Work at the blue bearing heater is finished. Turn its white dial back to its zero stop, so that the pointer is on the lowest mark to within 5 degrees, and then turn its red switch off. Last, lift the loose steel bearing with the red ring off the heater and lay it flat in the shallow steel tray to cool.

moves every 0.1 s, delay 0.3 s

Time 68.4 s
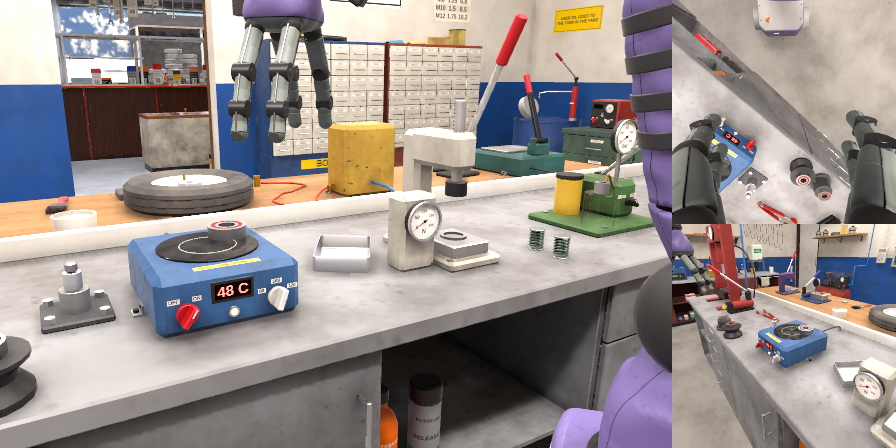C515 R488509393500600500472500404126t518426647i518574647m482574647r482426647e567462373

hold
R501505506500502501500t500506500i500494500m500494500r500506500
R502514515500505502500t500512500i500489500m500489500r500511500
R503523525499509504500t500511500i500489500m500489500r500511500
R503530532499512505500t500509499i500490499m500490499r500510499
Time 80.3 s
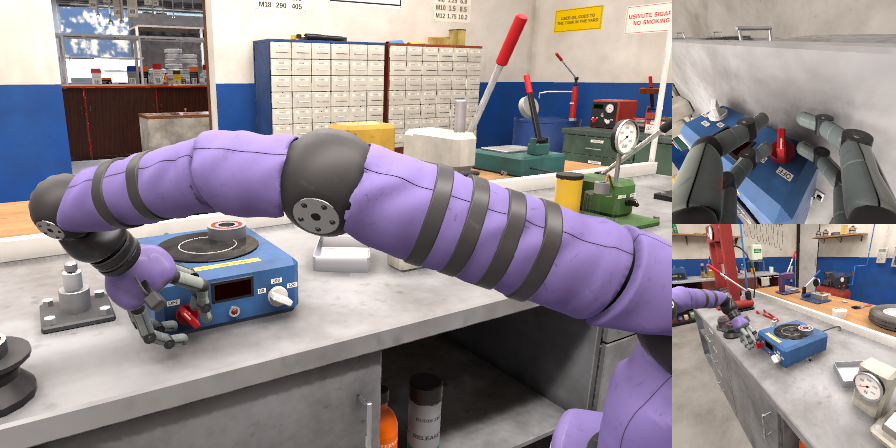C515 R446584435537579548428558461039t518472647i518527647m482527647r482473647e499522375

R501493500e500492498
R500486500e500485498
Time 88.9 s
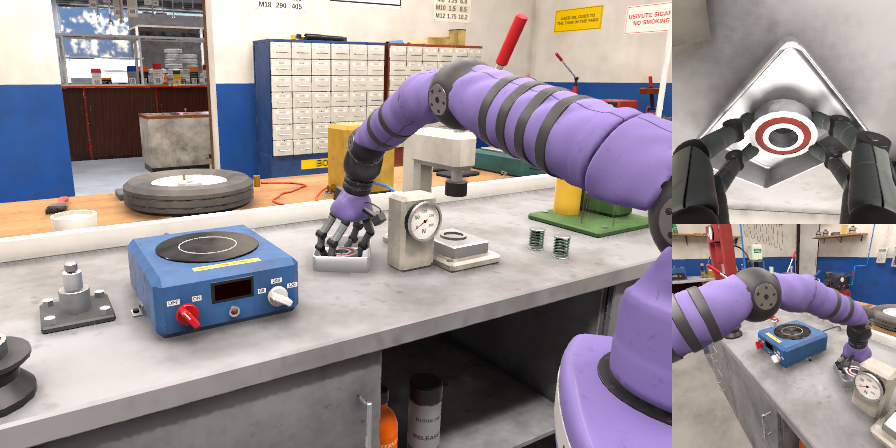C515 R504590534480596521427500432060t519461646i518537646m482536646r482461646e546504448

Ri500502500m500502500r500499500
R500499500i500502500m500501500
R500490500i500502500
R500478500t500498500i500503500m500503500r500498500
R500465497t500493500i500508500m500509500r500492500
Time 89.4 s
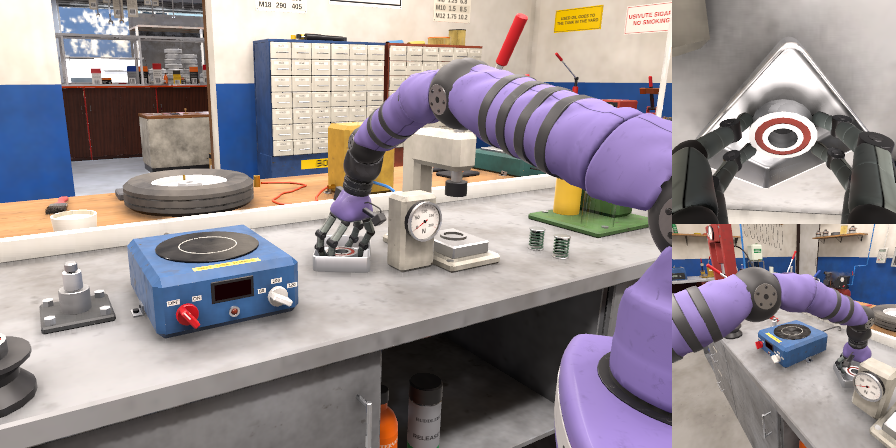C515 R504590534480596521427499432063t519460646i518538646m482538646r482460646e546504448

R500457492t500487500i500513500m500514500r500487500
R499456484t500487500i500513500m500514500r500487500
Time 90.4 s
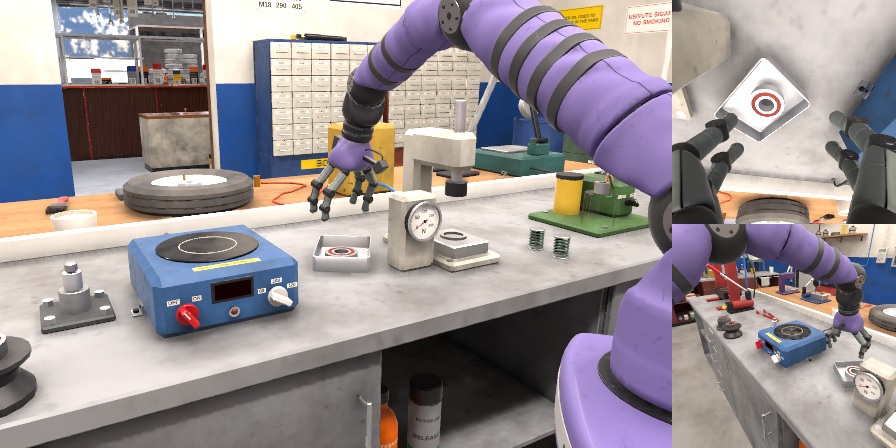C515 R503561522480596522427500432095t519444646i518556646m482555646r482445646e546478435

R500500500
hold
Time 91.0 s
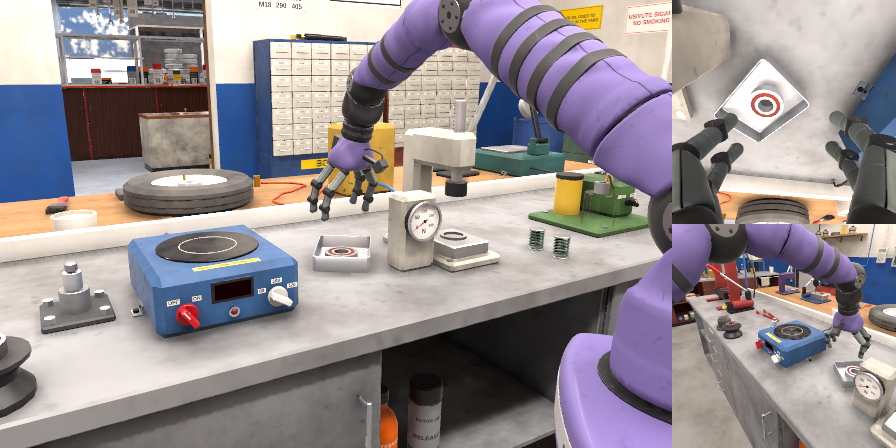C515 R503561522481596521427500432095t519444646i518556646m482555646r482445647e546478435

hold
hold
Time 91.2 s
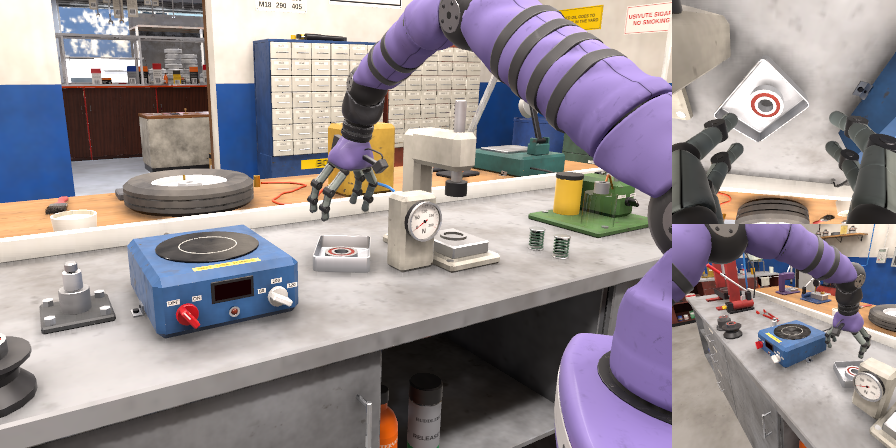C515 R503561522481596521427500432095t519444646i518556646m482555646r482445647e546478435

done
